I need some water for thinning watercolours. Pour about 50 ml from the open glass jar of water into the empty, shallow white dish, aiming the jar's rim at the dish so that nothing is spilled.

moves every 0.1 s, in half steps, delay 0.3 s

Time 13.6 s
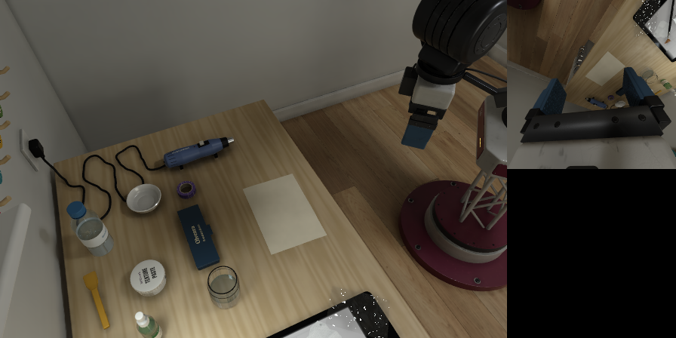C550 R567617376500600500463500407094e688506454

hold
R494504498
R482506496498502496500
R460514493494506492500
R438520489492508490500
R420528483490510486500
R410532480488512484500
R406536480486514484500
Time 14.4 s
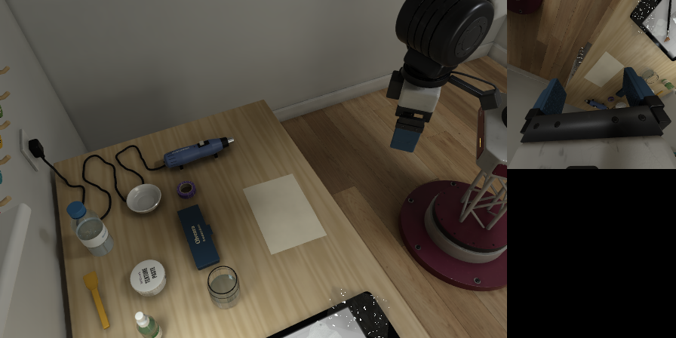C550 R559620374505600496460499409094e680509451

R404534480486514484500
R404534480486512484500
R406538478486512484500
R406540478486512484500
R406540478488512484500
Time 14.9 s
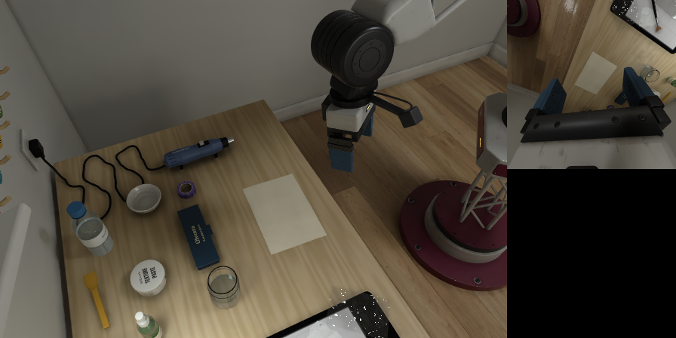C550 R531629368520596482448495415094e654520442

R406540478488514484500
R410542476486514484500
R410544476486514484500
R410546474486512484500
R412552471486512482500
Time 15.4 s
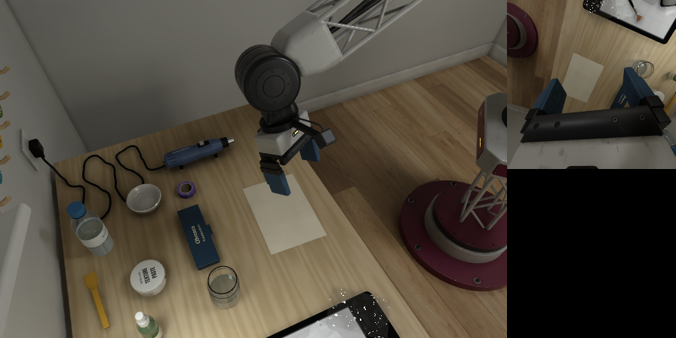C550 R509639363530590469438494422094e627536436

R414552471486514482500
R418556471486514484500
R421560469486514484500
R427568465486514484500
R435576463486512484500
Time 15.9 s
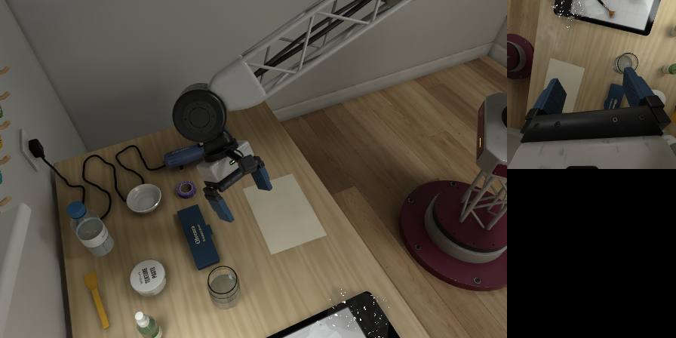C550 R483654355540579453428496431094e603559431

R451578465488512484500
R471578466488512486500
R487564470490510490500
R500544480494508492500
R504522490496504496500
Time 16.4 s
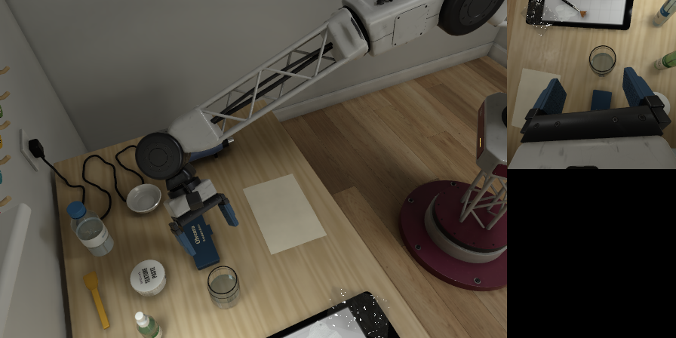C550 R471672347544568441421499439094e586584427

hold
hold
R500500500
R500508494
R500518488
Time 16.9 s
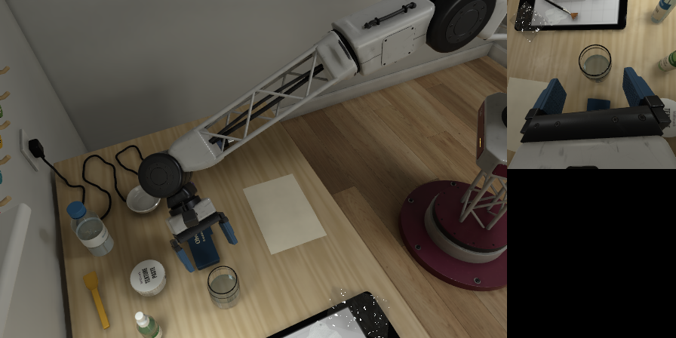C550 R471678344545564438419500442094e585588426

R506534478
R511546468
R519548462
R521540464
R520530472
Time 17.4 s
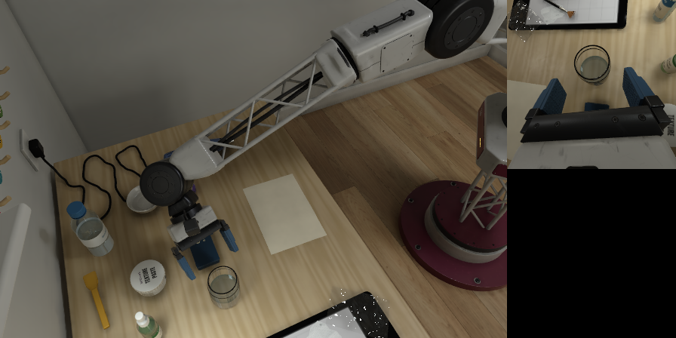C550 R472685339545564438419500442094e584592423

R516524478
R512516484
R510512488
hold
hold
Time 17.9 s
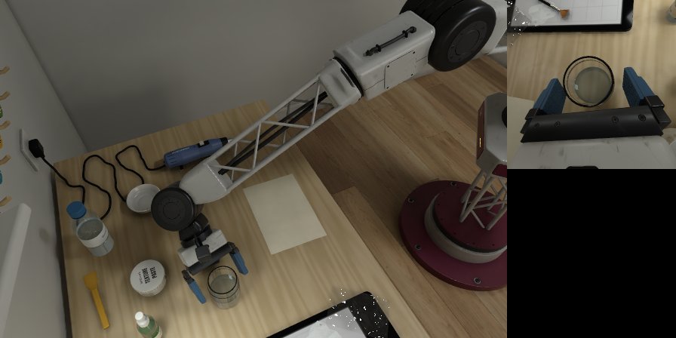C550 R477693332545564438419500442094e585595419

R500500500
hold
R500500500500500500460
R500500500500500500460
R500500500500500500460
R500500500500500500460
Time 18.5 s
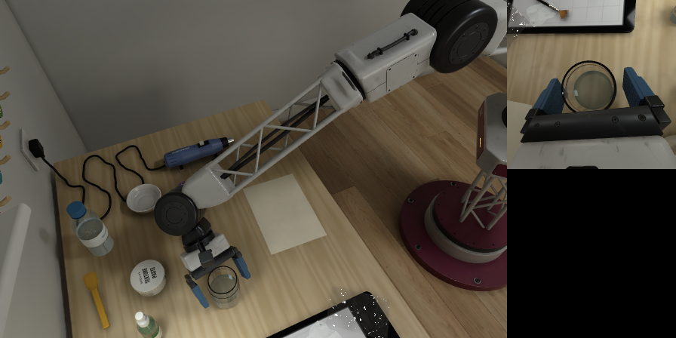C550 R477693331545564438419500442094e585595418

R500500500500500500460
R500500500500500500490
R500498500500500500490
R500488500500500500490
R498474500
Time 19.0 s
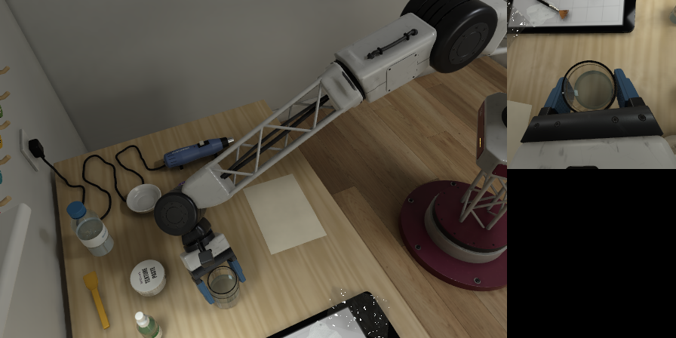C550 R477693331545564438419500442067e585595418

R496450504
R490432512
R473424532500502500500
R453432555
R437452573500502500500
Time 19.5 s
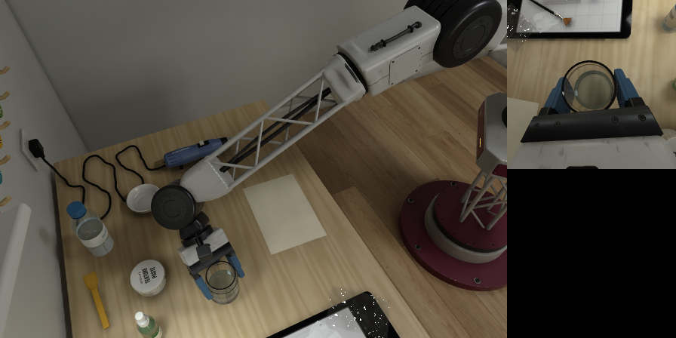C550 R476684333544564438419500442067e586590420

R429474581500504500500
R427494585
R423496587500504500500
R425500585502504502500
R425500585504504504500
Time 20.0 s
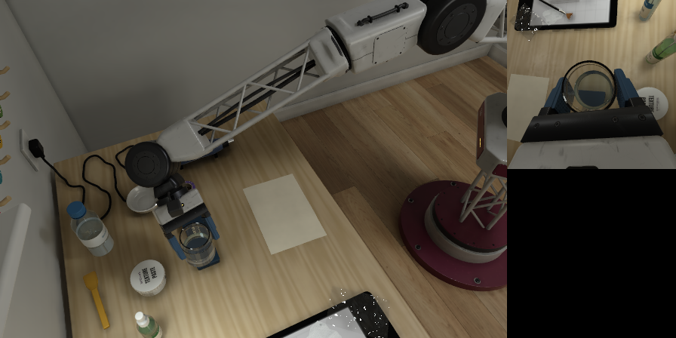C550 R460673351543564437417500444067e580592430

R425502587508506504500
R425500587510506506500
R425500587512504508500
R425502587514502510500
R425508587518502512500
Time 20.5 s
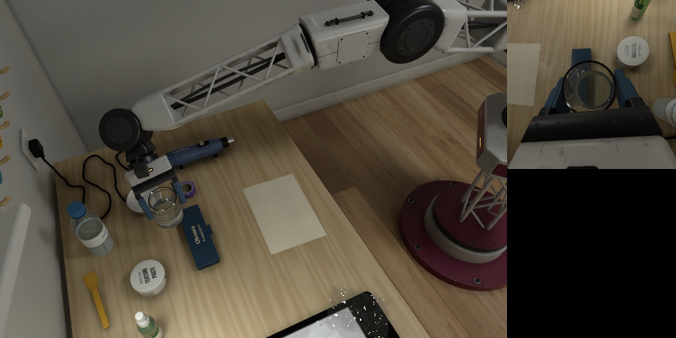C550 R440673375538569439415500448067e570606441

R429510583520502512500e466594529
R437518575522502514500e472596520
R445526565526502516500e478588514
R457526549526502518500e486558504
R471520537526500516500e496516498
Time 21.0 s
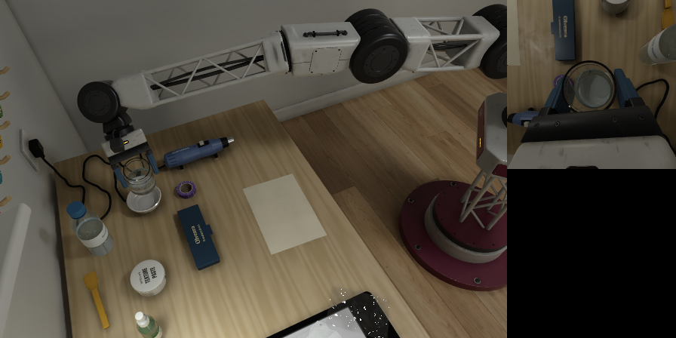C550 R420676399528584453414500449067e560628449

R482510520522500514500e502488492
R492504508516500510500e506480492
R498502502510500506500e506482494
Re502488496
hold
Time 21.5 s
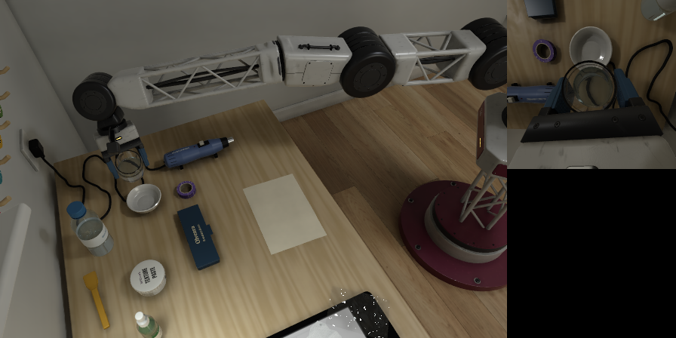C550 R414680406518593469414500450067e559633449

hold
R500498500
hold
R500498500
hold
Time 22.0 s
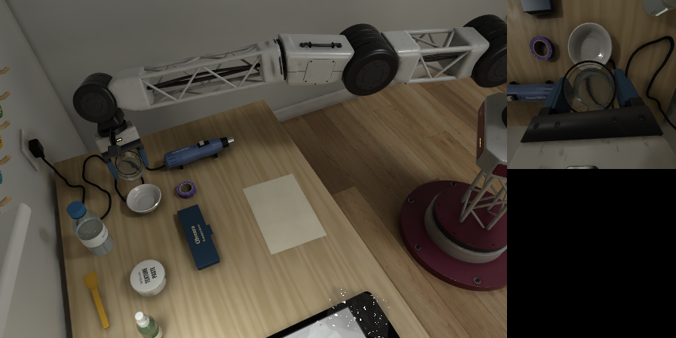C550 R414680406517594471414500450067e559632448

hold
R500506502508500504500
R498514502516500510500
R496520502526500516500
R496522504532500519500
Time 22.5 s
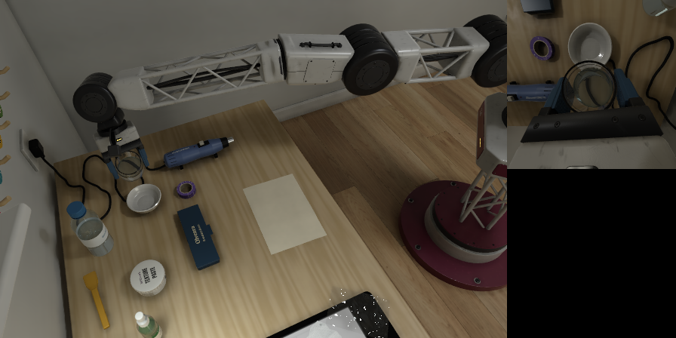C550 R414681406516595473414500450067e560631448

R498520504534500519500
R498516504534500519500
R498514500534500521500
R498508500534500521500
R500504500534500521500
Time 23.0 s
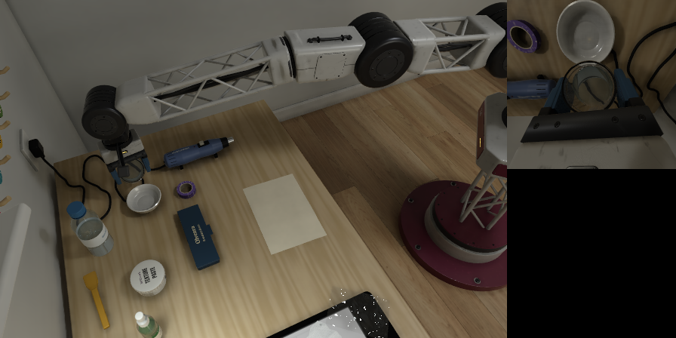C550 R413687407499600502414500450067e565620442

R502502498532500519500
R500498498524500514500
R500500502514500508500
R502498500508500504500
R502496498508500504500
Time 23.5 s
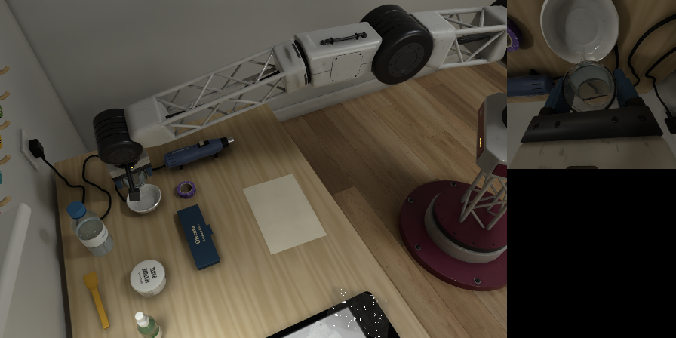C550 R413689407484595527414500450067e569614435

R500500498508500504500
R500500498508500504500
R500500500508500506500
R500498500508500506500
R500498500508500504500
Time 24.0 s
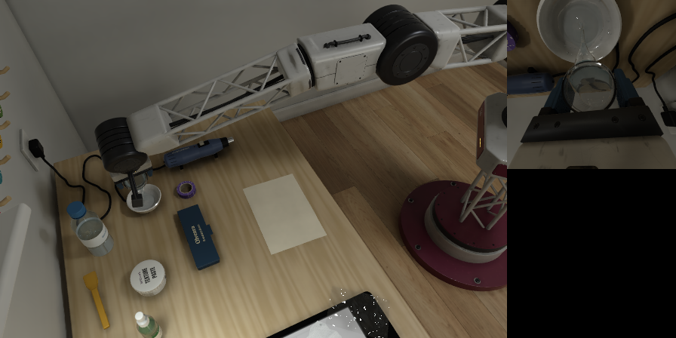C550 R413688407480592534414500450067e570613433

R500498500508500504500
R500498500508500506500
R502498498508500506500
R502498498508500504500
R500500498508500504500
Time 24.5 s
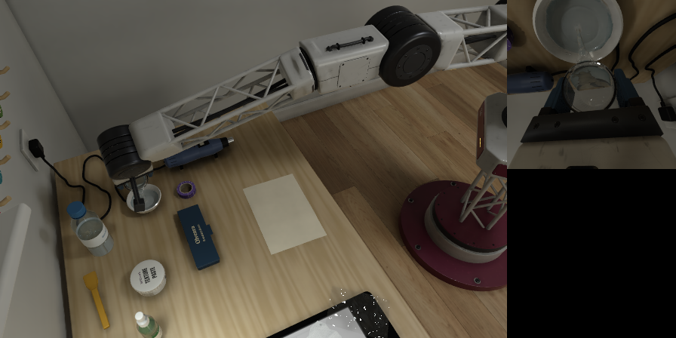C550 R413688407476588540414500450067e571612431

R500502498510500506500
R502500498
R500500500492500496500
R498498502476500486500
R498498504468500481500
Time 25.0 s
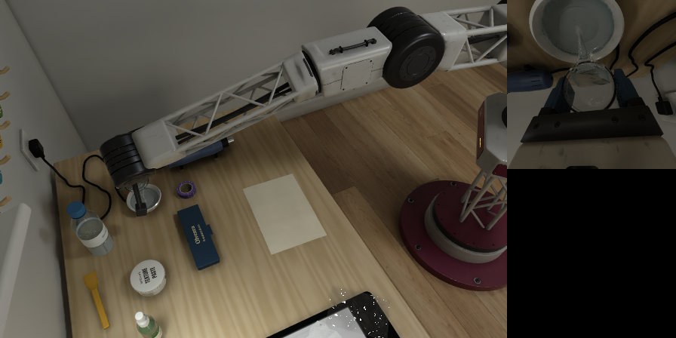C550 R413688407473585546414500450067e572612430

R498498504466500481500
R498496504466500481500
R500496502466500479500
R500490500466500479500
R500490500466500481500
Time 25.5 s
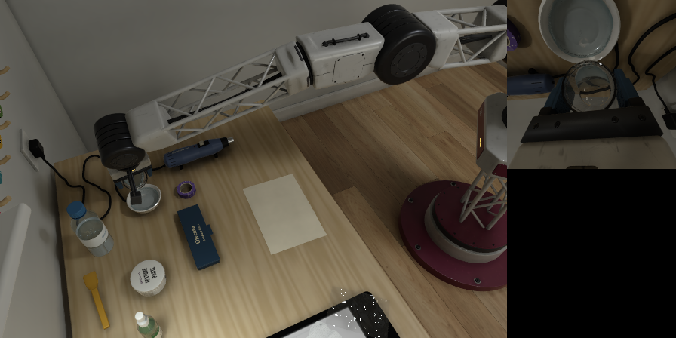C550 R413688407487597522414500450067e569614436

R500484498464500481500
R500480498464500481500
R502474498466500481500
R504470496468500481500
R502474498472500482500
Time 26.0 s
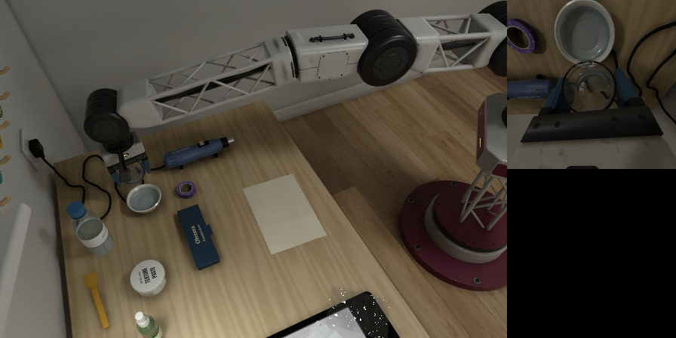C550 R413685407505599491414500450067e563622444

R500484500480500488500
R502492500490500494500
R500496500496500498500
hold
R500500500
